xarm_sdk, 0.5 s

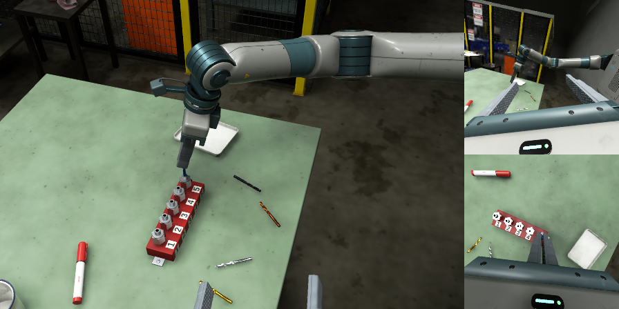R 751 -27 119, 24 9 -97, 38 -93 0, 5. L 459 308 338, 23 -97 -7, -90 -24 36, 128. Camera 383 568 858, 27 -64 -72, -92 -39 0
right.set_servo_cartesian([751.0, -27.2, 119.1, 179.7, -15.1, 22.3])
right.set_gripper_position(31)
left.set_servo_cartesian([459.2, 308.4, 337.7, 100.8, -68.5, 3.5])
left.set_gripper_position(850)

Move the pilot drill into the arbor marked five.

right.set_servo_cartesian([751.4, -26.8, 107.0, 179.9, -15.0, 22.3])
right.set_gripper_position(0)
left.set_servo_cartesian([459.0, 308.6, 337.7, 101.0, -68.6, 3.4])
